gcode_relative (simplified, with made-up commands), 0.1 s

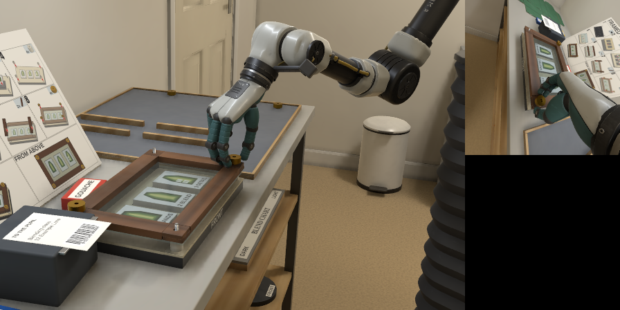R 564 -321 68, -1 -1 -100, 100 -4 0, 31, tips 15 24 124, 23 70 125, 7 70 125, -10 41 64, -22 40 58. Base. Camera 1235 373 434, -65 -68 -35, -73 68 3

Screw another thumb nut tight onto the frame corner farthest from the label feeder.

G91 G1 X-0.5 Y0.1 Z0.0 A-0.2 B-0.1 C11.4 S31.4
